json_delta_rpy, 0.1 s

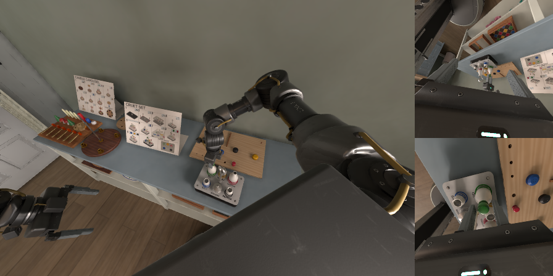R 451 -231 155, 1 0 -100, 65 -76 0, 37. L 389 249 319, -7 -57 -82, 99 -13 0, 110. Base. Camera 120 -34 813, 58 -29 -76, -45 -89 0

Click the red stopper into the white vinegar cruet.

{"right": {"position": {"x": 0.1, "y": 0.1, "z": 2.9}}}
